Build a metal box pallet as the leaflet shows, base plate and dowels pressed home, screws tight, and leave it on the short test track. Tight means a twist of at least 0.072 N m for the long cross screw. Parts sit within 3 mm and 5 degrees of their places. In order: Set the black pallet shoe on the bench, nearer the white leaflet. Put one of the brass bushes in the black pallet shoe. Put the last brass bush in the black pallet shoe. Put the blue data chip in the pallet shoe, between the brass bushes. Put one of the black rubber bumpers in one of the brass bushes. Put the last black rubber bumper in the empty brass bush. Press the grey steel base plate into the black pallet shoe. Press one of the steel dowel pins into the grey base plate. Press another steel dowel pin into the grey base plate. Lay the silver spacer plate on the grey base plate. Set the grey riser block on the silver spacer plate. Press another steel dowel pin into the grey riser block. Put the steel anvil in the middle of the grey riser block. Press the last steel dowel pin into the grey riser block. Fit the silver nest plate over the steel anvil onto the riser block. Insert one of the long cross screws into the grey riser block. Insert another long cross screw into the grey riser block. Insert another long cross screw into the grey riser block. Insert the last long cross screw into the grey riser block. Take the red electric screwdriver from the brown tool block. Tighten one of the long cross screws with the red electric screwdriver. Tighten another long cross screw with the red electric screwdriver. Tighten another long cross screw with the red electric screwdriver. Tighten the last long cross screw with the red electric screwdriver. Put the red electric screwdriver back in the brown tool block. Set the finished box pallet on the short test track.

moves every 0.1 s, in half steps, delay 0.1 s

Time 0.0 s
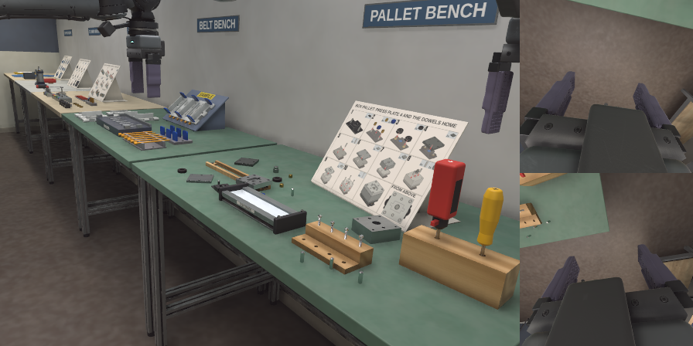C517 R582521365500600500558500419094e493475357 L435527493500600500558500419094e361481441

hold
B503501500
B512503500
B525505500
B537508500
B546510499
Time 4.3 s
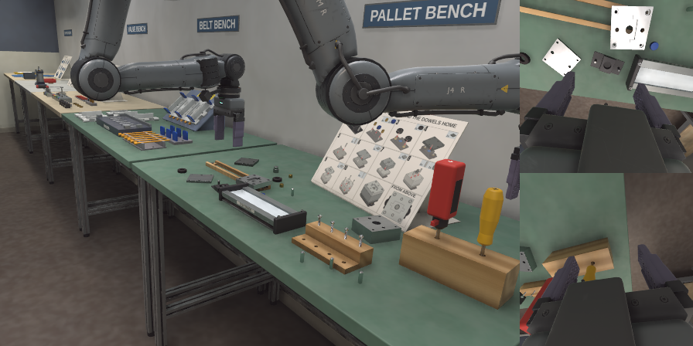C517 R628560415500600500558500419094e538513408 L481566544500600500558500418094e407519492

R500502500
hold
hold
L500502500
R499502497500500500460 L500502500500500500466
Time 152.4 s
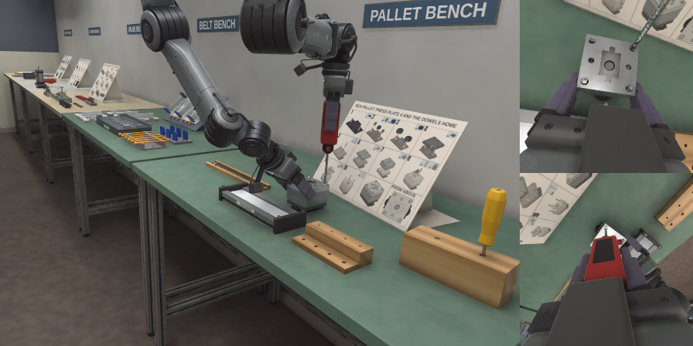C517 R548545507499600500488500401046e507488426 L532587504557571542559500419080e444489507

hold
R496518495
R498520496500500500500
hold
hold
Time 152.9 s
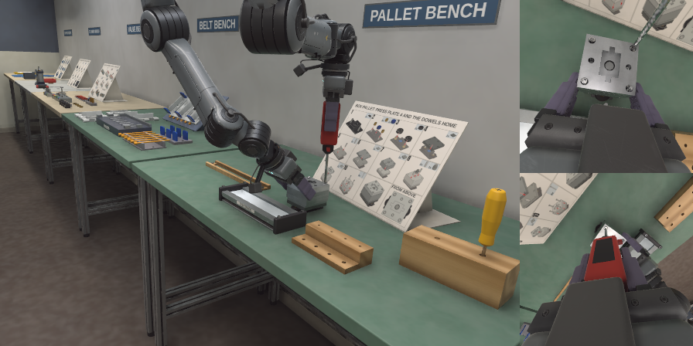C517 R548545507500600500488500401046e507488426 L532587504557571542559500419080e444489507

R497518493
R497518493
hold
hold
hold
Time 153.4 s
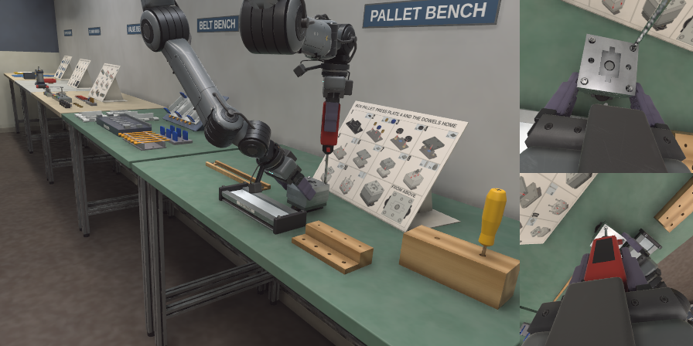C517 R548545506500600500488500401046e507488426 L532587504557571542559500419080e444489507

hold
hold
hold
hold
L498500499500500500500
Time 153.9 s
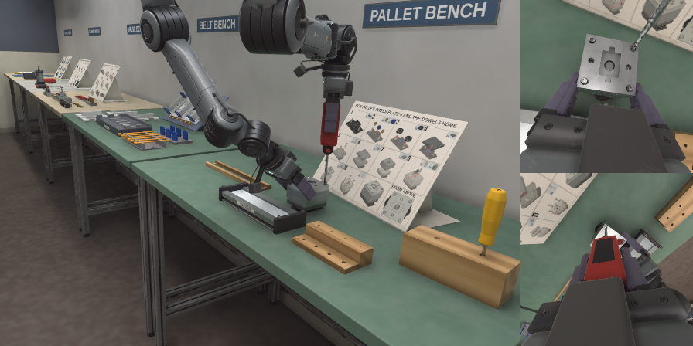C517 R548546506500600500488500401046e507488426 L532587504557571542559500419080e444489507

hold
hold
hold
hold
hold
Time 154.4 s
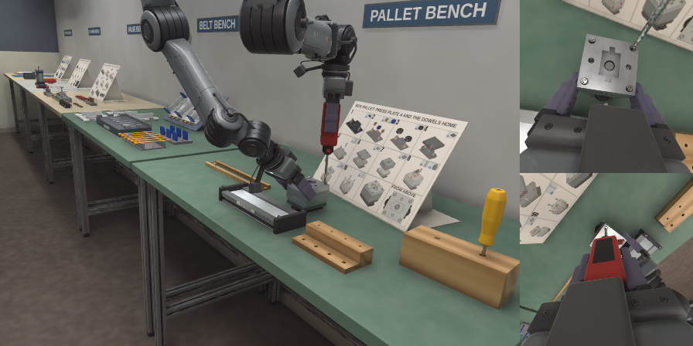C517 R548546506500600500489500401046e507488426 L532587504557571542559500419080e444489507

hold
hold
hold
hold
hold
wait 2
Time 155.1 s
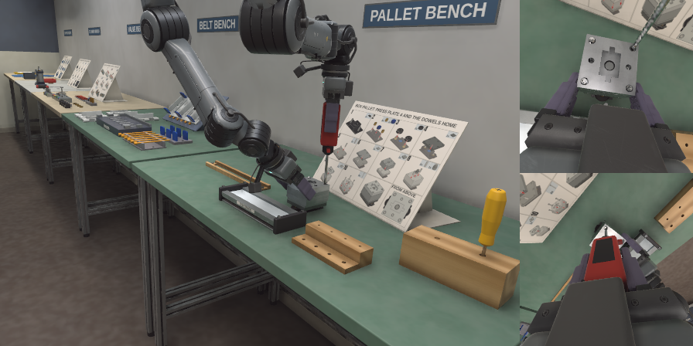C517 R548546506500600500490500401046e507488426 L532587504557571541558501419080e444489508

hold
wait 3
R499506497
R500498500500502500500
R502496501500496500500
R502494501500490500500
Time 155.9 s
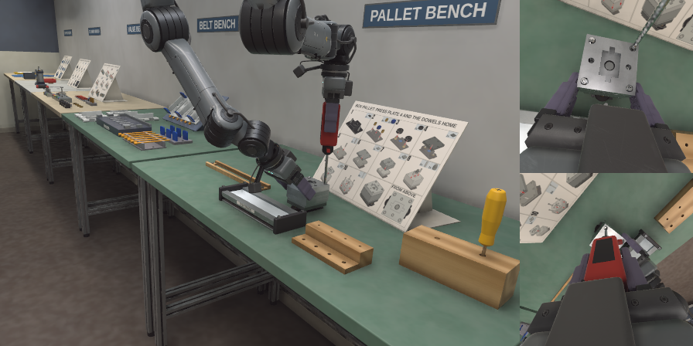C517 R548546506500600500490500400046e507488426 L532587504557571541558500419080e444489508

R502488501500492500500
R500484500
R500482500
R497482498
R486488488500502500500
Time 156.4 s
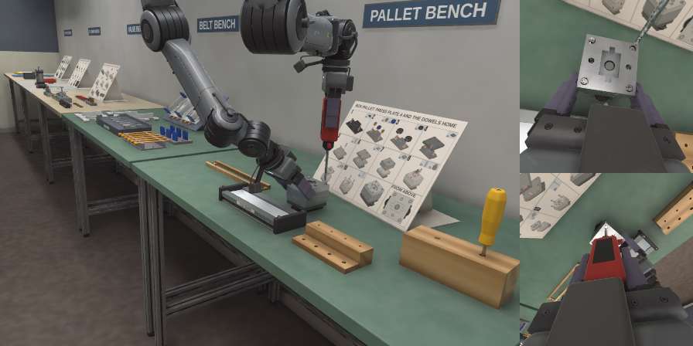C517 R548542507500600500495500400046e507488426 L532587504557571542559500419080e444489507

R471496478500504500500
R458500469500506500500
R454500464500508500500
R458500469500506500500
R471500478500504500500
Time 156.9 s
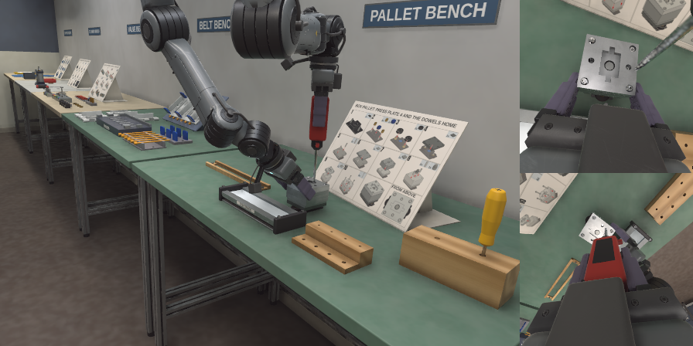C517 R538541499500600500490500401046e504490417 L532587504557571542559500419080e444489507

R486498488
hold
R499498502
hold
hold
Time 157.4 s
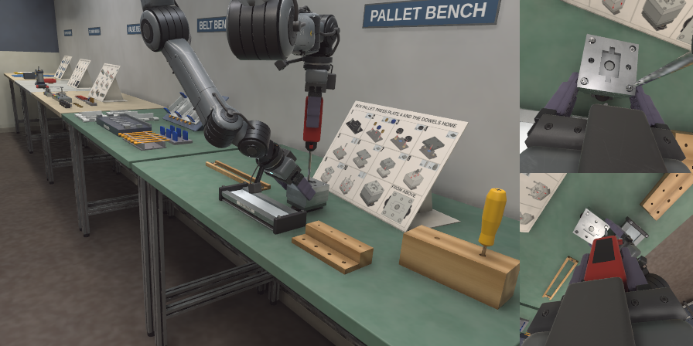C517 R535541497500600500488500401046e503490413 L532587504557571542559500419080e444489507

hold
R500500500
hold
R500500500
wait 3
R500506500
R500516500
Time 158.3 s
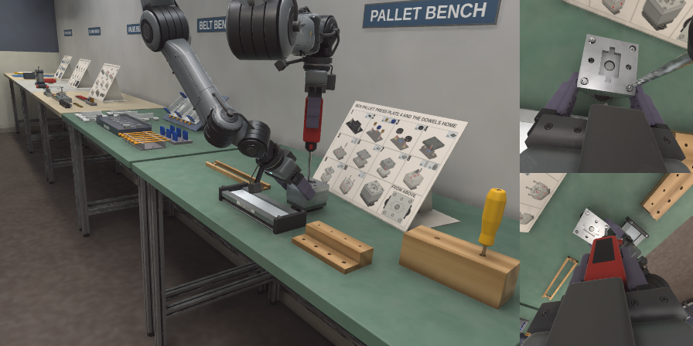C517 R535542497500600501488501401046e503490413 L532587503557571542559500419080e444489507

R499516497
R498512496
R499514497
R501518496500500500500
R499518494
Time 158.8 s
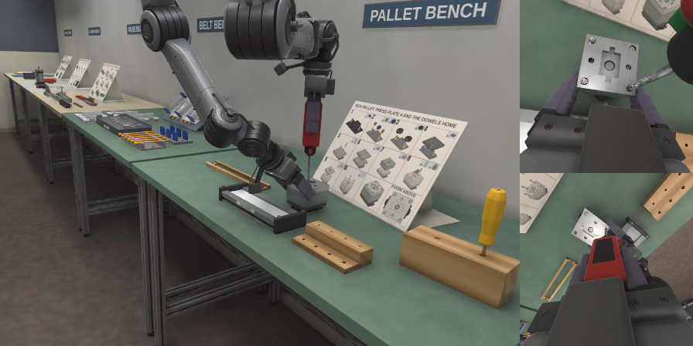C517 R535545497500600500488500401046e502490414 L532587503557571542559501419080e444488507

hold
R499520494
hold
hold
hold
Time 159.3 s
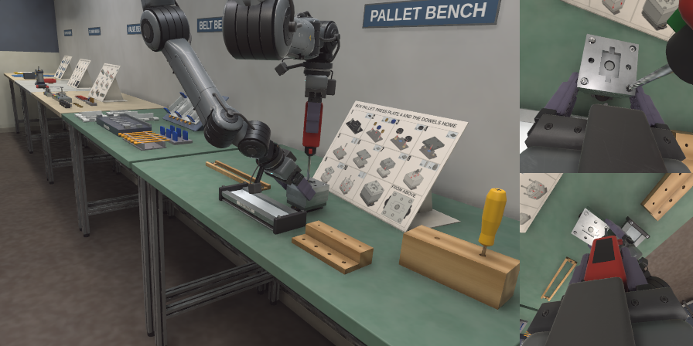C517 R535545497499600500489500401046e501490414 L532587503557571542559501419080e444488507

R497520493
hold
R499520494
R499520494
hold
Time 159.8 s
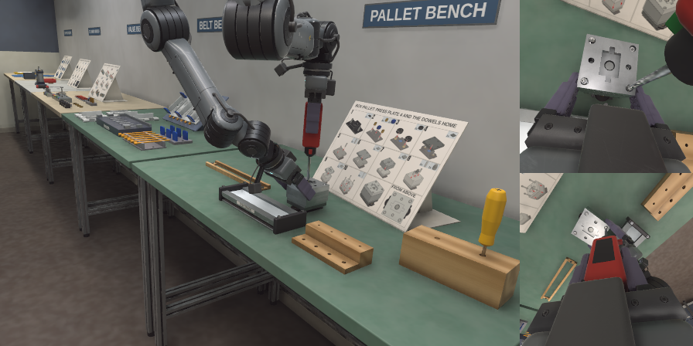C517 R535545497499600501489500401046e501490414 L532587503557571542559501419080e444489507

R497520493
hold
R497520493
hold
R499522494
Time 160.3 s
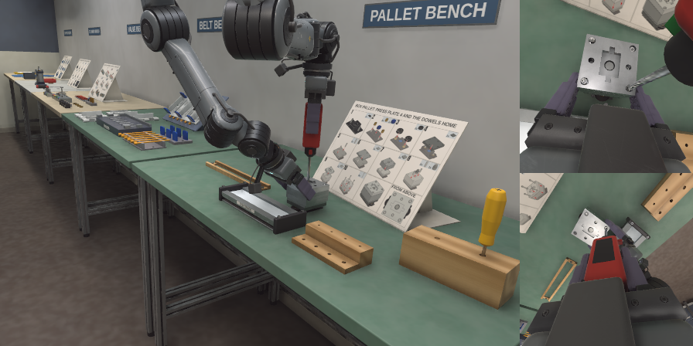C517 R535545497499600501489501401046e501490413 L532587503557571542559501419080e444489507

R499520494
hold
R497520493
hold
hold
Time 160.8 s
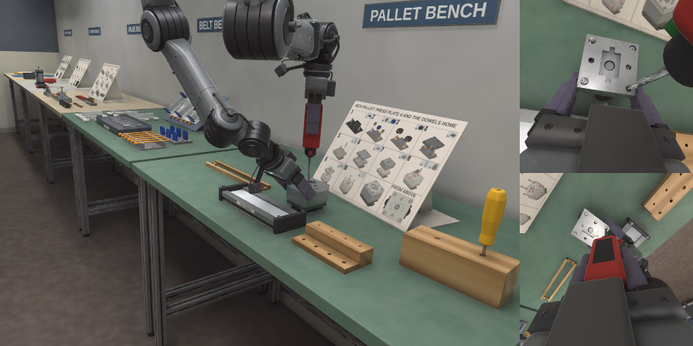C517 R535545497499600501489500401046e501490414 L532587503557571542559501419080e444489507

hold
hold
hold
hold
hold
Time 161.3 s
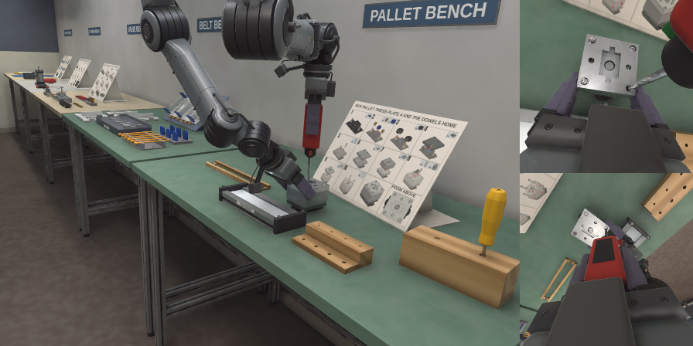C517 R535546497499600501489501401046e501490414 L532587503557571542559501419080e444489507

hold
hold
hold
hold
hold
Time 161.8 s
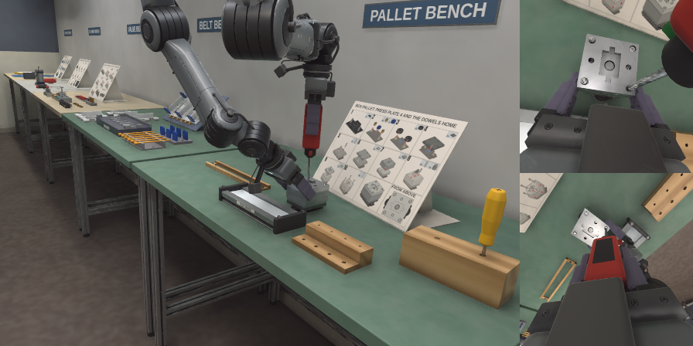C517 R535546497499600501489501401046e501490413 L532587503557571542559501419080e444489507

hold
hold
hold
hold
hold
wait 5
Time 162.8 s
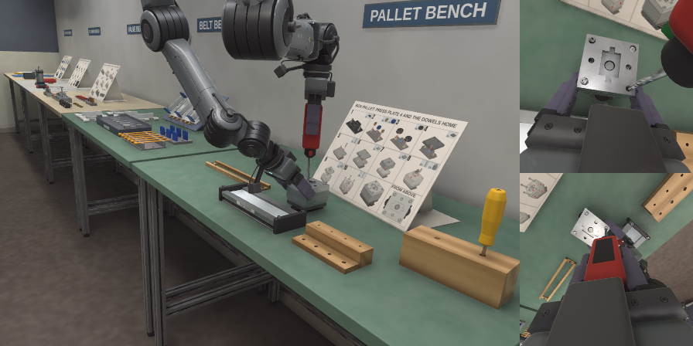C517 R535546497499600501490501401046e501490413 L532587504557571541558501419080e444489507

hold
R499508497
R501500498
R503500499500496500500 L501500498
R503498499500490500500
R500492500498492499500
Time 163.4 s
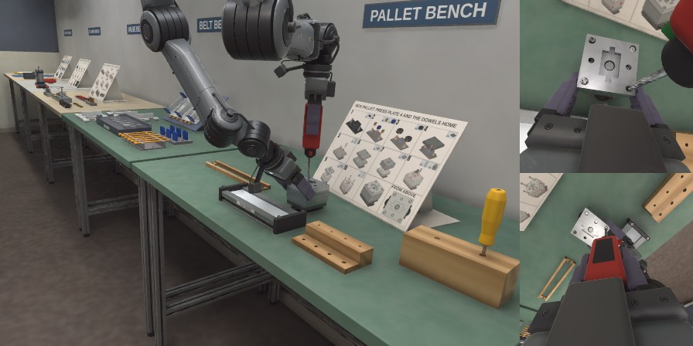C517 R535546497499600501492501400046e501490414 L532587504557571542559500419080e444489507

R500484500
R501480498
R501480503
R490488515500502500500
R480496530500504500500
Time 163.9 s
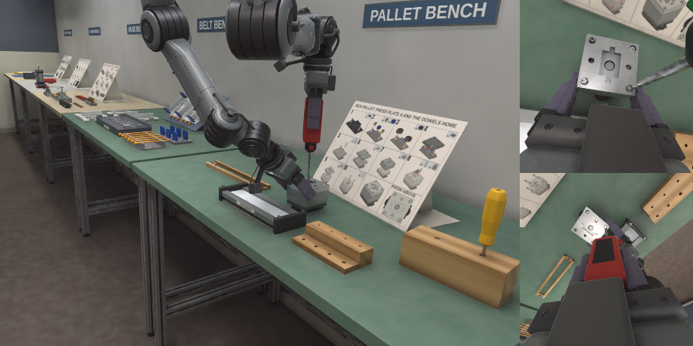C517 R535542497500600500494500400046e502490413 L532587503557571542559500419080e445489507

R471498543500506500500 L500500500
R467498548500508500500
R470498540502506501500
R478498529502504501500
R490498515
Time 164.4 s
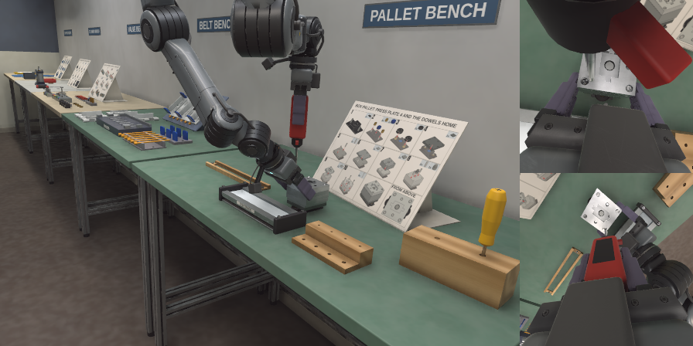C517 R527542508499600500489500401046e503489421 L532587503557571542559500419080e444489507

R498498506500502500500
hold
hold
R500508500
R498516499
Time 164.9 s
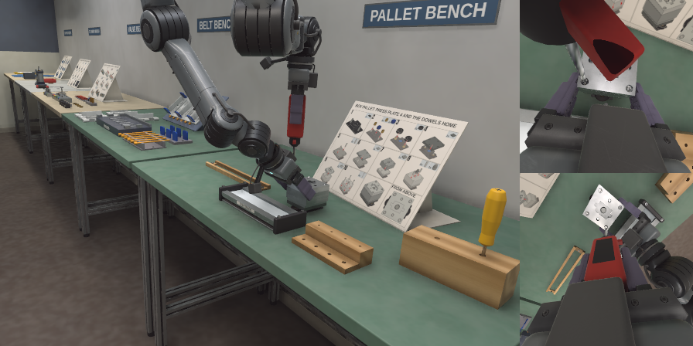C517 R526542510499600500488500401046e503489423 L532587503557571542559500419080e444489507

R498516499
R501512498
R501514496
R499518494
R499520494
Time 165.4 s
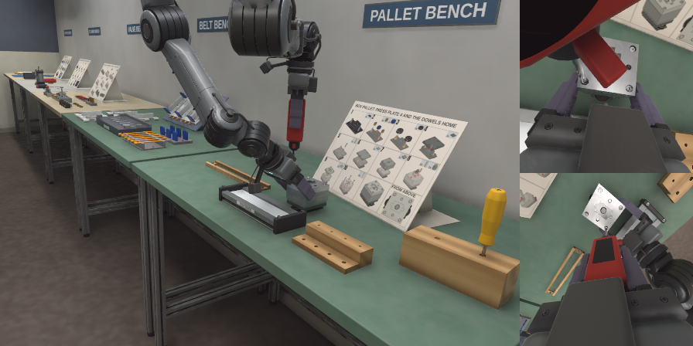C517 R526545510499600500488500401046e502489423 L532587503557571542559500419080e444488507

hold
hold
hold
R499520494
hold
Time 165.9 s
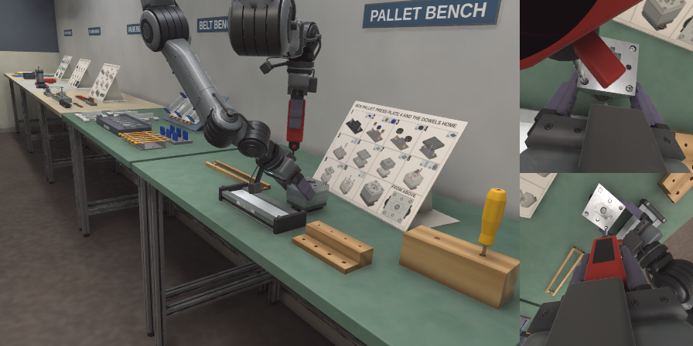C517 R526545510499600500488500401046e502489423 L532587503557571542559500419080e444489507

R498520492
hold
hold
R499522494
hold
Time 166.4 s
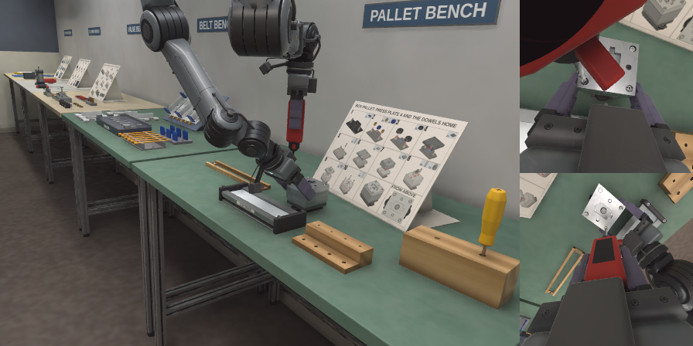C517 R526545510499600501488501401046e502489423 L532587503557571542559500419080e444489507

hold
hold
R498522492
hold
hold
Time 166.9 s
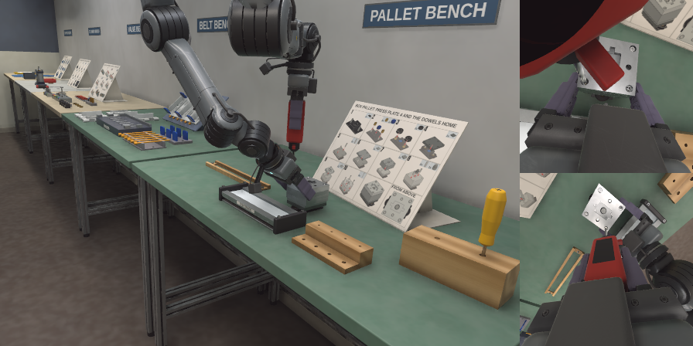C517 R526545510499600501488501401046e502489423 L532587503557571542559500419080e444489507

hold
R500520493498500499500
hold
hold
hold
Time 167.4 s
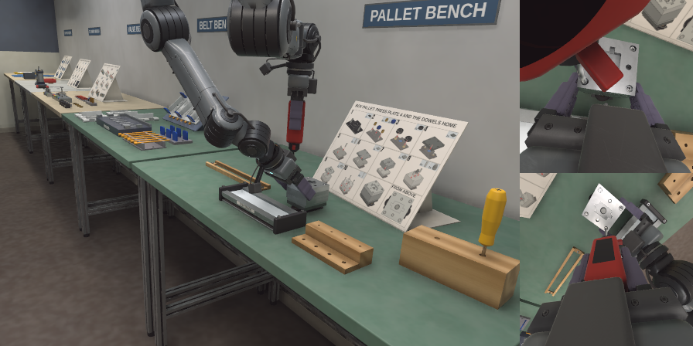C517 R526545510499600501488501401046e502489423 L532587503557571542559500419080e444489507

hold
hold
R500518493
hold
hold
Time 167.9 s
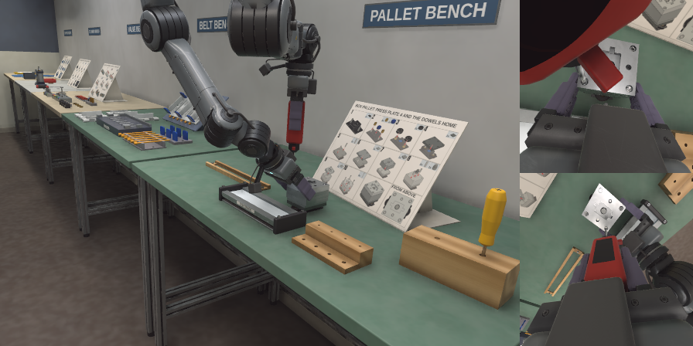C517 R526546510499600501489501401046e502489423 L532587504557571541559500419080e444489507

hold
hold
hold
hold
hold
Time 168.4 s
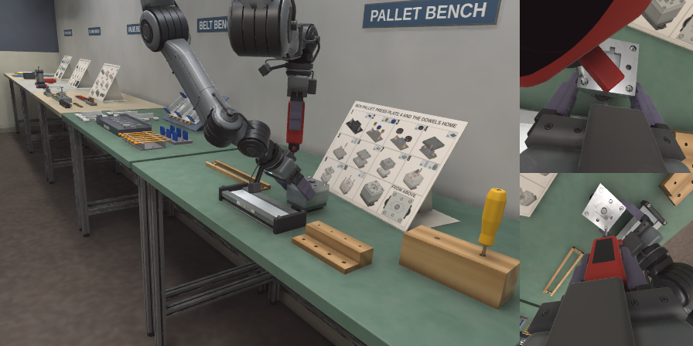C517 R526546510500600501490501400046e502489422 L532587504557571541558500419080e444489508

R501508496
R501500498
R500500500498496499500
R500498500498490499500
R501492498499492502500
R501484498
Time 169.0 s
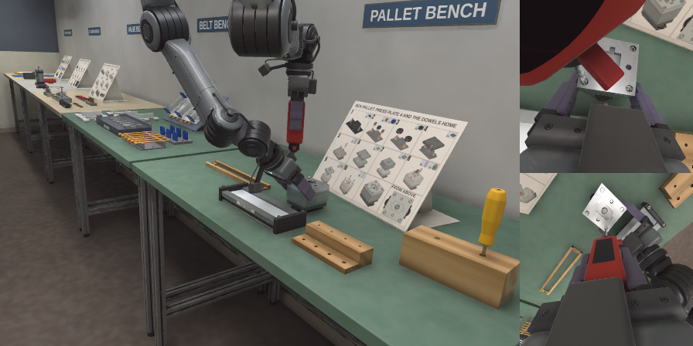C517 R526546509500600501494501400046e502489423 L532587503557571542559500419080e444489507

R502480501
R505482503
R514490512500502500500
R529496522500504500500
R542498531500506500500
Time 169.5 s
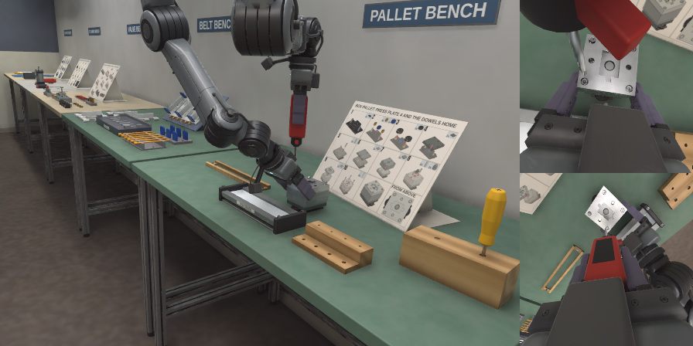C517 R528542510499600500494500400046e503489424 L532587503557571542559500419080e444489507

R549496535501508498500
R540498530501506498500
R529498522500504500500
R515498513
hold
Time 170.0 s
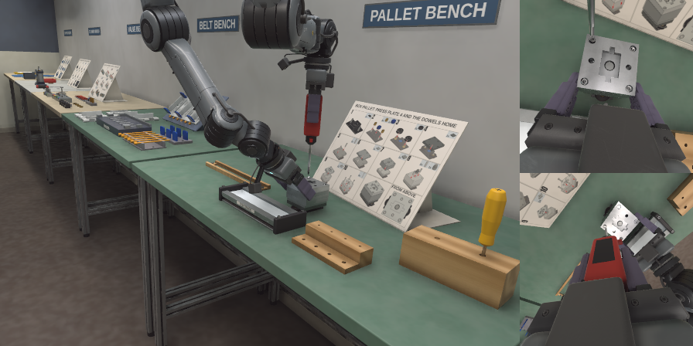C517 R539542519499600500489500401046e507486434 L532587503557571542559500419080e444489507

hold
hold
R501508498
R501516498
R498516499500502500500
R498512499
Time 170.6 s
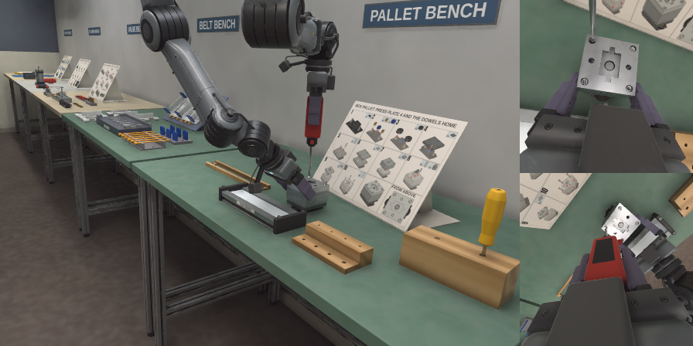C517 R539544518499600500489500401046e507486435 L532587503557571542559500419080e444489507

R501514496
R499520494
R497520493
hold
hold
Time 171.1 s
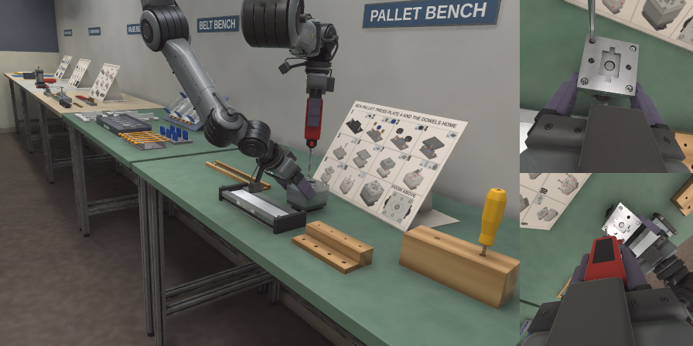C517 R539545519499600500488500401046e507485435 L532587504557571541559500419080e444488507

hold
R498522492
hold
hold
R497522493
